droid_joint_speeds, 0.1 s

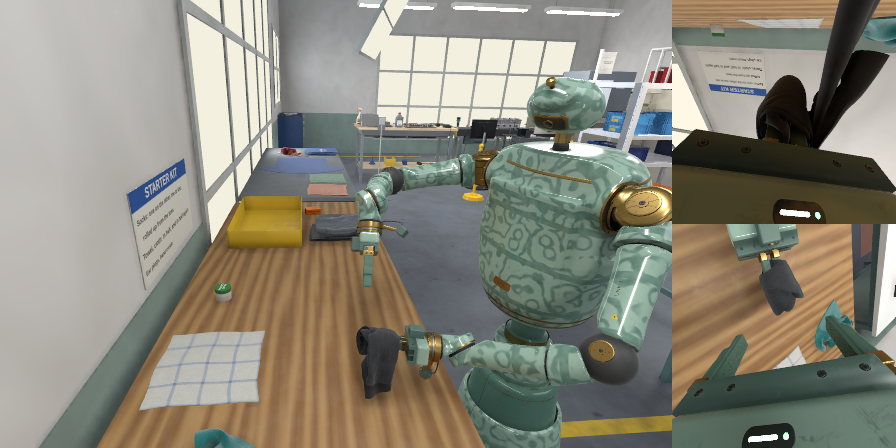R joints 82 29 -80 88 103 -73 -77, 555 -39 1053, 22 47 -85, 37 77 52, 110. L joints 44 26 -86 83 -59 -51 -54, 556 34 930, 90 -44 3, 43 88 21, 5. Torso joints 395. Base. Camera 911 684 1518, -33 -87 -36, -94 34 2

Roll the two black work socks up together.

[0.00, 0.00, 0.00, 0.00, 0.00, 0.00, 0.00, 0.00, 0.02, 0.01, -0.02, 0.03, 0.04, 0.03, -0.11, 1.00, 0.000, 0.000, 0.000, 0.00]
